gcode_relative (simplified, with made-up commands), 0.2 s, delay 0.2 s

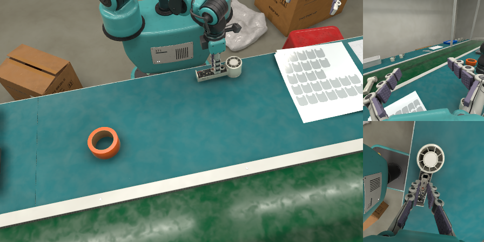R 309 137 805, 0 7 -100, 100 6 0, 19. L 358 390 1067, 88 -48 -7, -47 -88 11, 116. Camera 1051 -67 1714, -51 4 -86, 16 99 -4

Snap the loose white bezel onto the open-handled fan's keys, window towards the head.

T1 G91 G1 X0.1 Y-0.1 Z1.5 A0.0 B0.0 C0.0 S12.9
